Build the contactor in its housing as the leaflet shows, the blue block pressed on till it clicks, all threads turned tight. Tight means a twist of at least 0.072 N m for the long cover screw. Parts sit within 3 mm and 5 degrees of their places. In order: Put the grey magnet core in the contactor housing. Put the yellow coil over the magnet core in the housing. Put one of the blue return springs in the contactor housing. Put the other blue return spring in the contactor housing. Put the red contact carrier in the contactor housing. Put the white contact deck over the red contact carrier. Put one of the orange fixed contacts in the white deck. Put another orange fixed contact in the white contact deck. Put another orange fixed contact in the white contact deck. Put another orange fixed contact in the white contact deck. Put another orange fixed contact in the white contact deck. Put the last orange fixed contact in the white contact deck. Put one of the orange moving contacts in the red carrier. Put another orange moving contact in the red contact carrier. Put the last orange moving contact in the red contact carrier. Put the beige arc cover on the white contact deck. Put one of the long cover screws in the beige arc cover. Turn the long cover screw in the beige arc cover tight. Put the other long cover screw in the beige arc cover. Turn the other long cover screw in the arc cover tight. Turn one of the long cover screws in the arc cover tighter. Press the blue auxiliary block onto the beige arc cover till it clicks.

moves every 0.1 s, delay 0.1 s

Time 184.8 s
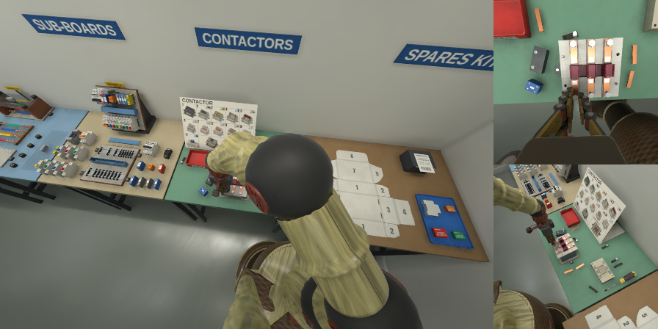C562 R477699328500600500599500485010e517548274

R501498499
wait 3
R501500498500499500500
R502501498
R502503498
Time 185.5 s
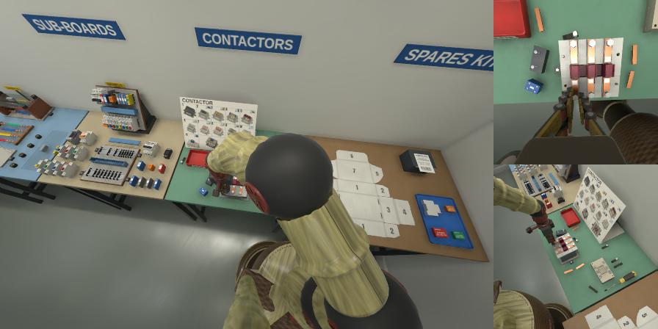C562 R477699328500600500599500486010e517549274

R501504499
R500504498
R500502499
hold
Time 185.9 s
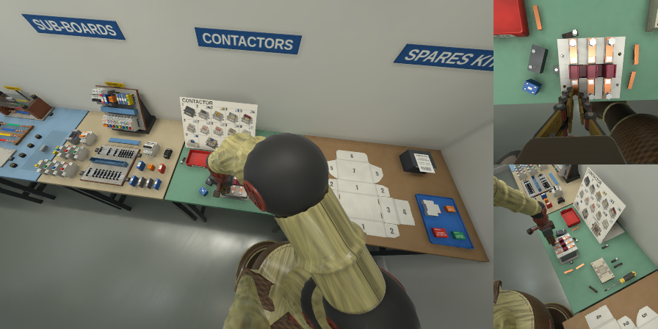C562 R477701327500600500599500486010e516550275

R501499499
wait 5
R501499498
hold
hold
R500500499501499500508
hold
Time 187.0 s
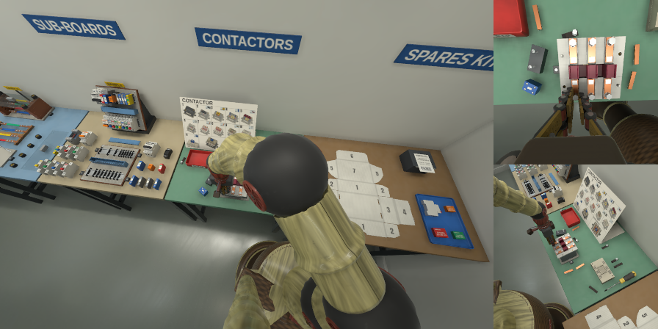C562 R477702327500600500599500486010e516550275

R500500499500500500500
hold
hold
hold
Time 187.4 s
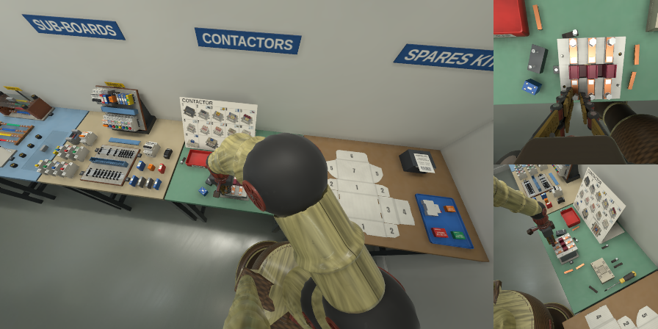C562 R477702328500600500599500486017e516550275

hold
hold
R501491498
R504484498500497500500
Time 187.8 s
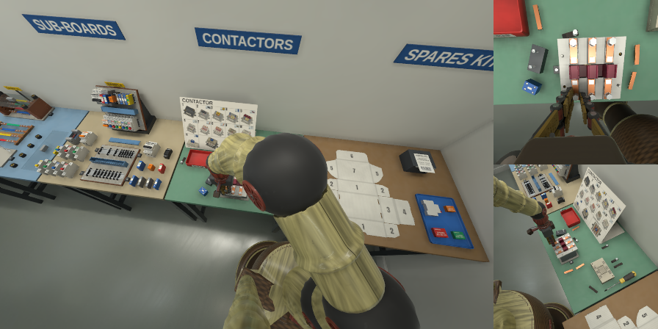C562 R477702328500600500599500486017e516550275

R515481498501486500500
R530485496500474500540
R540492496500466500540
R544496496500462500540
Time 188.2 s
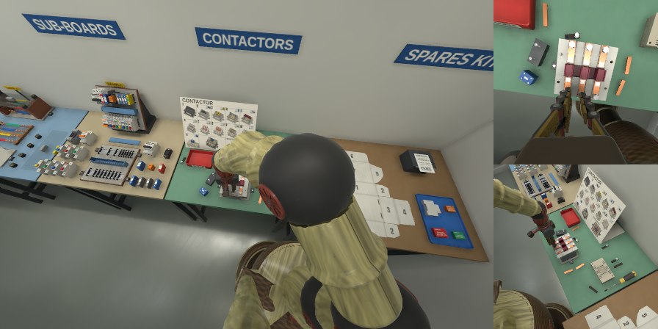C562 R485696327499600501599501510018e521546272

R545500496500460499540
R545501496500459499540
R545505495500459499500
R545511495500459499500
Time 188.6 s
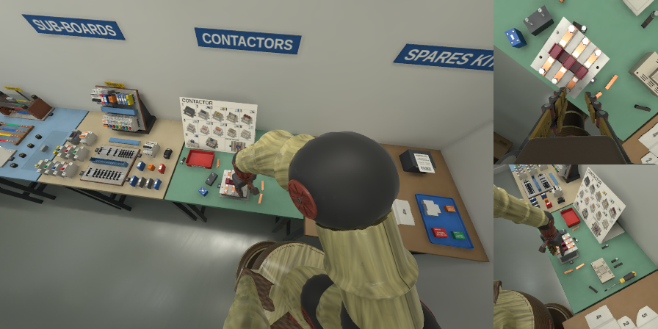C562 R503696326499600500579501561044e530543270

R542523495501462499500
R538534496501466499500
R529537497500473499500
R521533498500481499500
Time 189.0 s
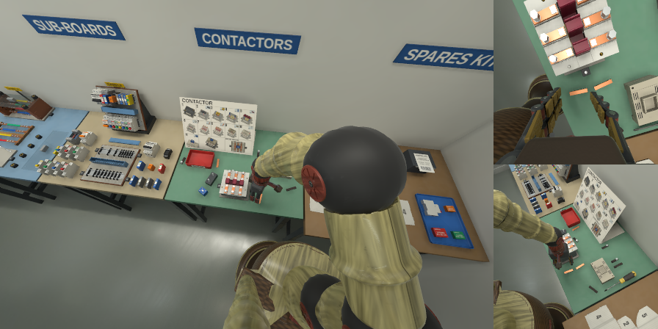C562 R518707325499600500540500592064e535546275

R511524498501489500500
R505515498
R501506498
hold
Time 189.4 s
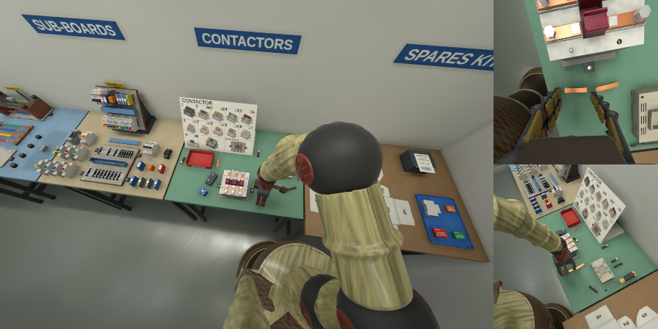C562 R523716324499600500527500596064e536552281

hold
hold
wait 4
R501506499
R501513499
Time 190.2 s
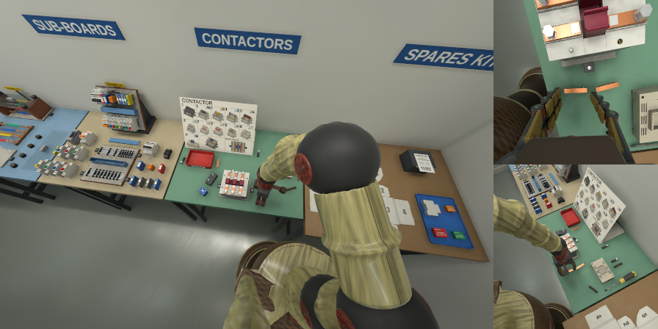C562 R522717324499600501528499596064e535552282

R500516499
R500513499
hold
R501501498
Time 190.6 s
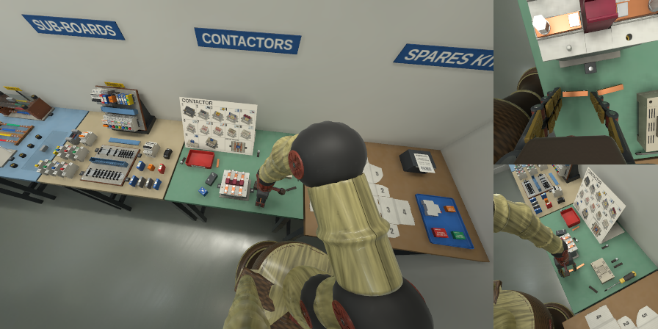C562 R522722324500600500528500596064e534556286

hold
R500499499500500500488
hold
hold
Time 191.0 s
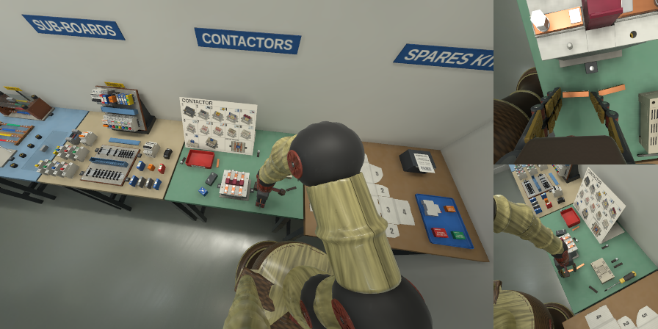C562 R522723324499600501528500596064e534557287

R501498499
hold
hold
R500497499
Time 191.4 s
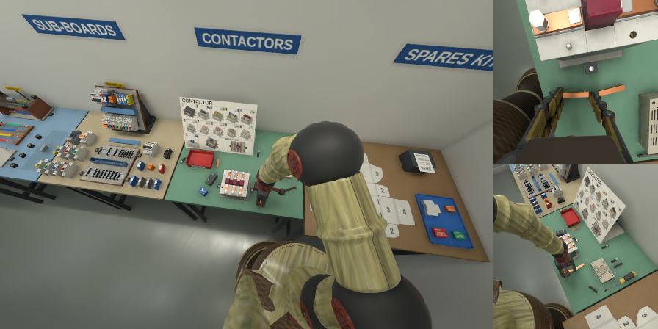C562 R523723324500600500528500596056e534557287

R500491499500500500495
R498482500
R491469504500499500500
R483460509500497500500
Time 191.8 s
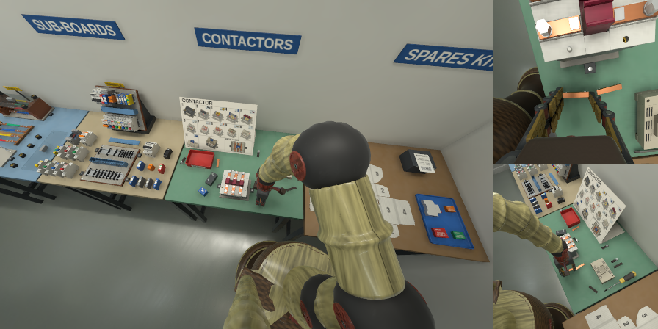C562 R522719324500600501528500596056e535555284

R476455513500496500500
R471455516500496500500
R466459519500495500500
R463465521500494500500
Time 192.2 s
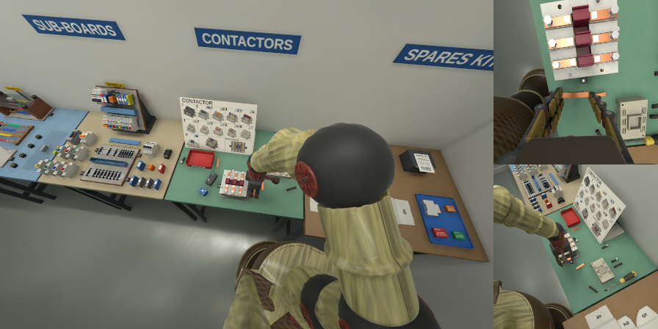C562 R512702330500600501523499597056e533546276

R465478519500494500500
R470488516500495501500
R483500508
R493505503
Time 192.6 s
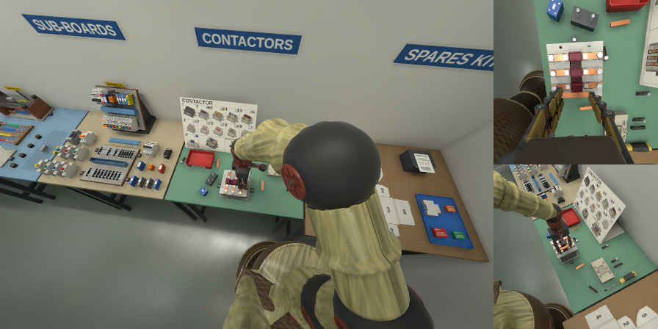C562 R499694338500600500515500599055e529545276

R500506498
R501501499
hold
hold
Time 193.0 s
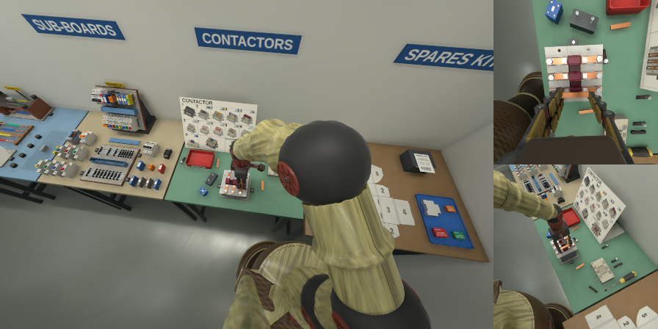C562 R498697338500600501515499599055e528546277

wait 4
R501499498
R501501498500500501500
R501503499
R501504499
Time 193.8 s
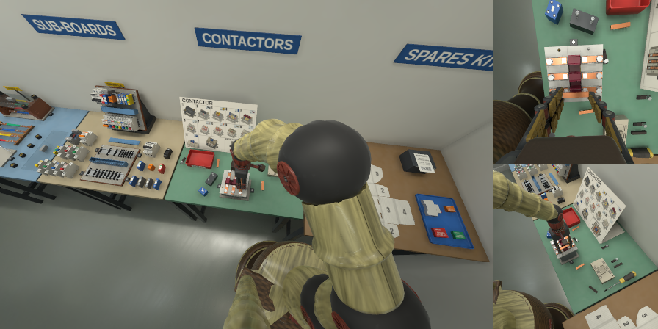C562 R498697338499600501515500599055e528547278

R500504499
R500502498
R500502498
R501502498
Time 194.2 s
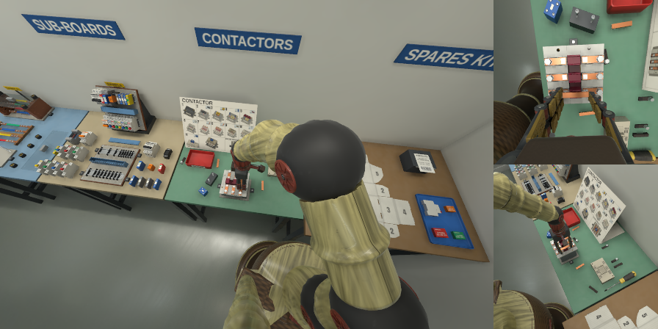C562 R498699338499600500515500599055e527548279

hold
hold
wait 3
R501500499501500500510
R501500499501500500506
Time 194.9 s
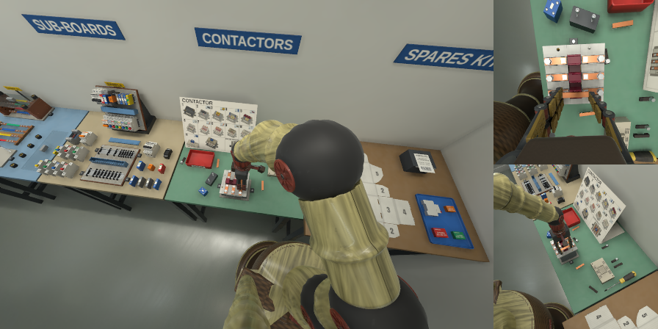C562 R498700338499600501515500599056e527548279

hold
hold
hold
R500498499
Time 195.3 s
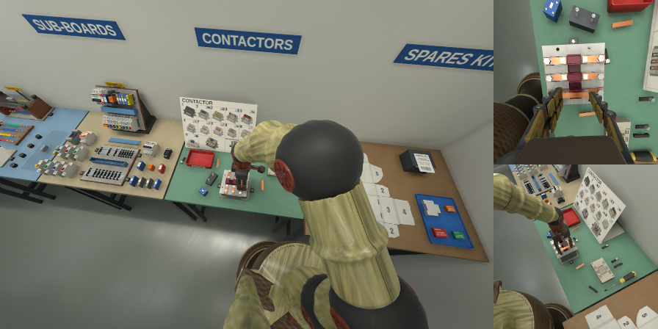C562 R498700338499600501515499599061e527548279

hold
hold
hold
hold
R501492499
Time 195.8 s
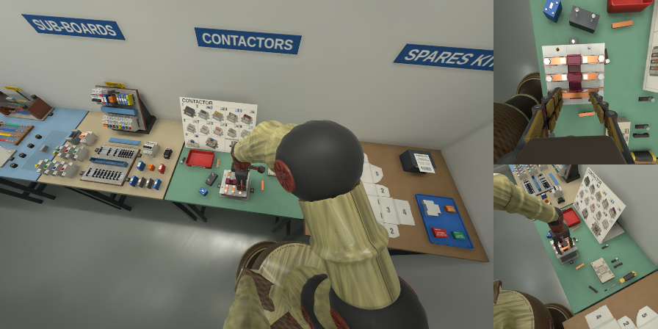C562 R498700338499600501515499599062e527548279

R503486499500499500500
R515485502500498500500
R528492504500497500507
R538507507500496500500
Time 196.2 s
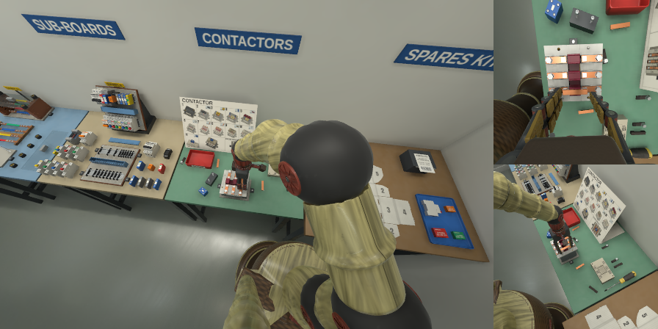C562 R500697338499600501514499599062e529546277

R541522507500496499500
R539532507500496499500
R534533506500496499500
R526530504500497499500
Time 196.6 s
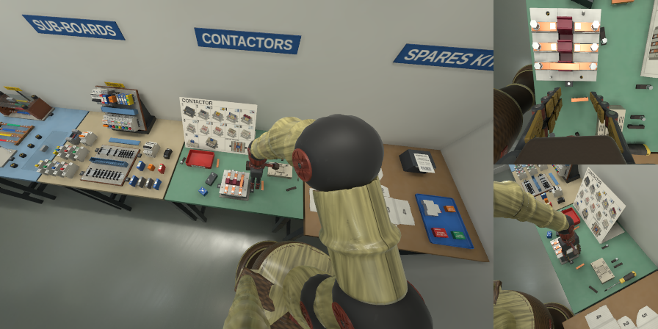C562 R515704342499600501508500600065e534549283

R518526501
R509518500501499499500
R503511499
R500505499
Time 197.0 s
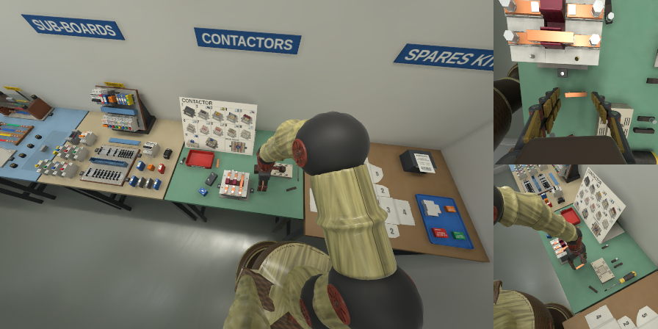C562 R523715343500600500505500600069e536556290

R500501499
hold
hold
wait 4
R500505499
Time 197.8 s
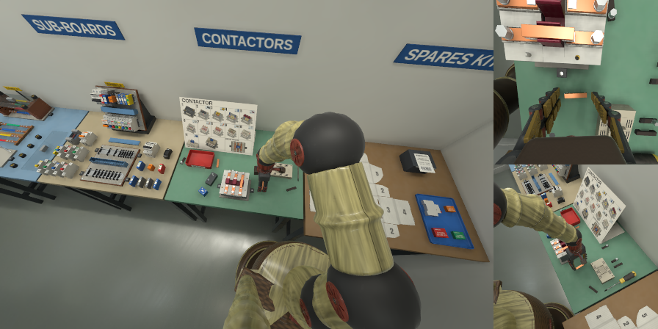C562 R523717343500600501505499600069e536557291

R500512499
R501516498
R501512499
R501506499
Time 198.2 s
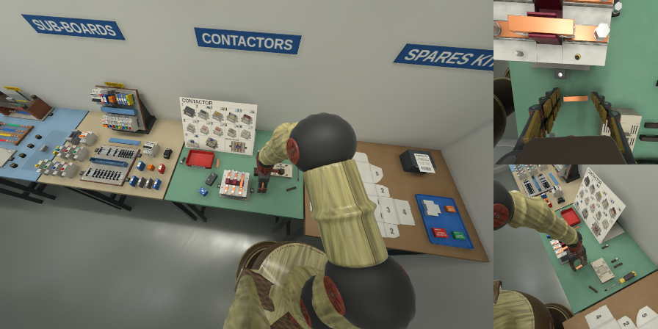C562 R523721343500600500505500600069e535560294

R500501498
hold
R500498498500500500483
hold
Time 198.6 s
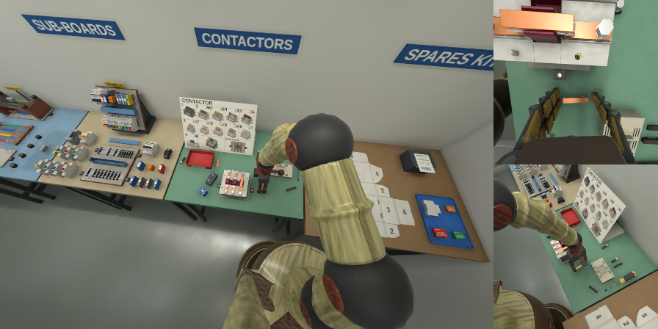C562 R523723343500600501505499600069e535561295

hold
hold
hold
hold
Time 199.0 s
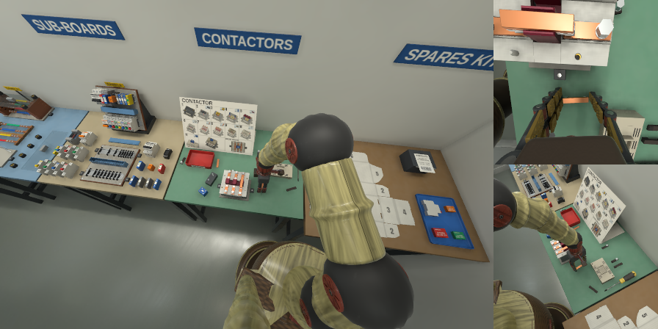C562 R523723343500600501505499600056e535561295

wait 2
R501497499500500500495
R500491499
R498482499
R491468498501501500500
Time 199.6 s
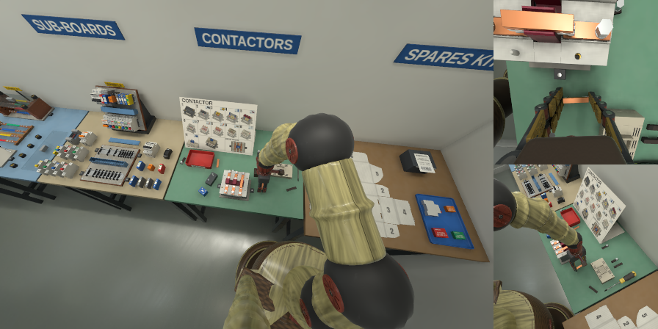C562 R523722343500600500505500600056e535561294

R483457497
R477450497500502500500
R472451496499502500500
R465458497499503500500
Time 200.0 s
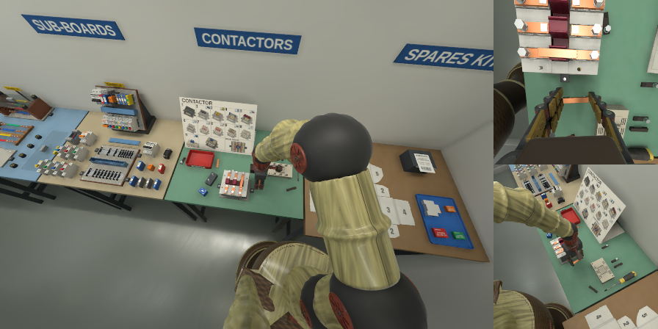C562 R517707342500600502506498600056e534551285

R457468496499503500500
R450480495499504501500
R448488495500504501500
R455496494500503501500
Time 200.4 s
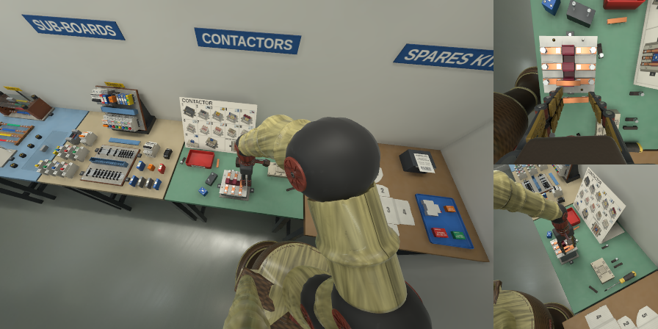C562 R501694341501600501511499599056e529546278

R465501495500502501500
R480506496
R492508498500501501500
R500506499
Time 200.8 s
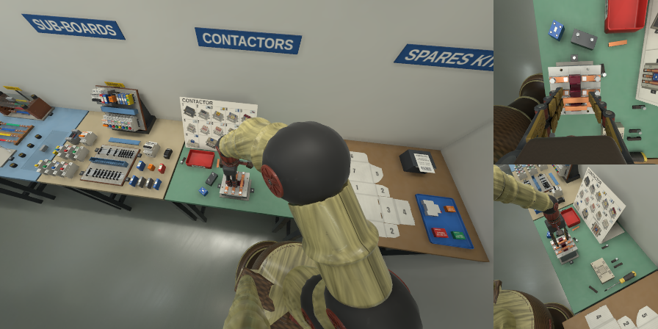C562 R487694340500600501514499599056e523548278

hold
hold
R500498498
hold
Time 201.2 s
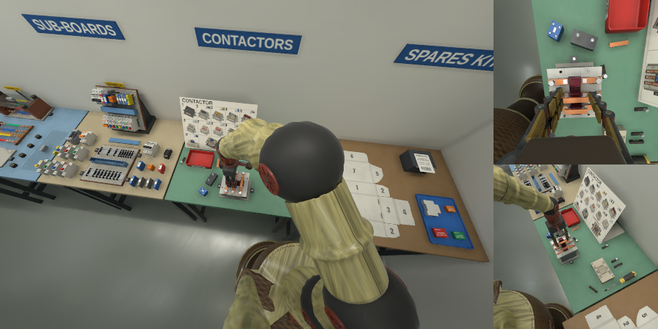C562 R486696340500600500515500599056e522549279

hold
hold
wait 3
R501499498
R501500498501499500500
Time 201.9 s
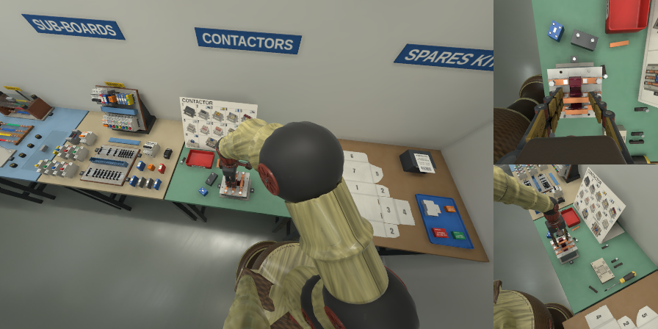C562 R486696340500600500515500599056e522549279

R501503499
R500504499
R500504499
R501502499
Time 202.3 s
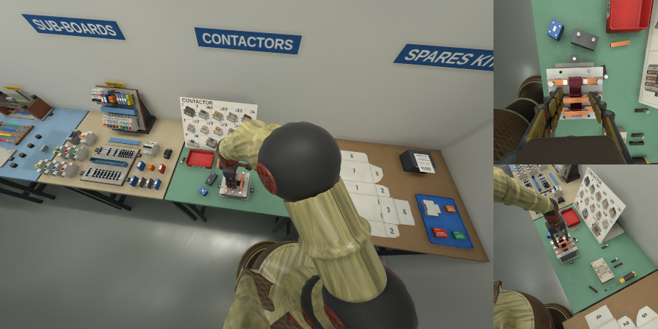C562 R486698340500600501514499599056e521550280

R501502498
R501502498
hold
hold
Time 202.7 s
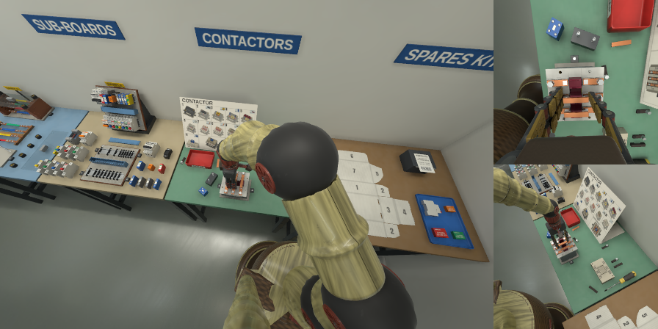C562 R486700340500600501514499599056e521550280

hold
hold
hold
R501500499500500500510
R501500499500500500506
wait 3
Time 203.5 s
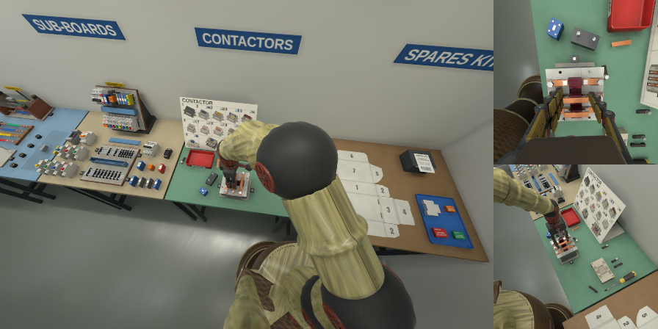C562 R486700340500600501514499599056e521551281

hold
R500498498
hold
hold
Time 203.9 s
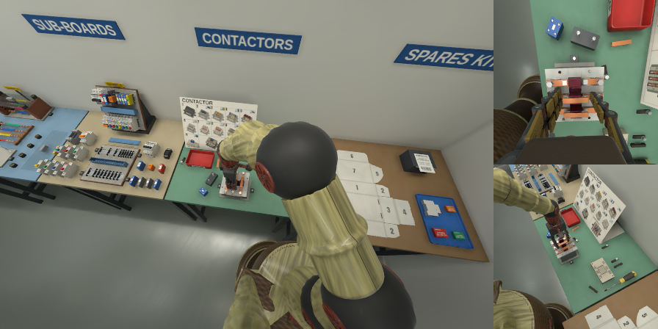C562 R486700340500600501514499599062e521551280

hold
R500490499
R498483503
R490482516500499500500
R480489531500498500507
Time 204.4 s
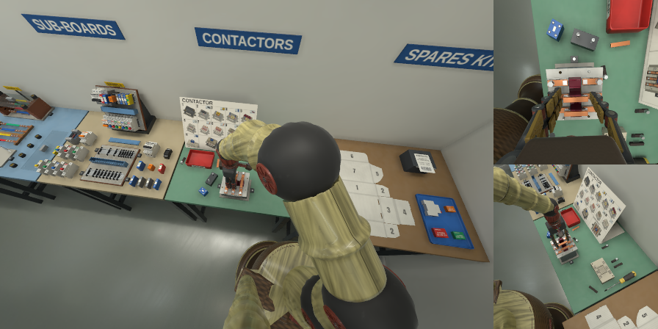C562 R486697340500600501514499599062e521549279

R472498544500497500500
R469504548500496500500
R470509548500496500500
R471513546501496501500
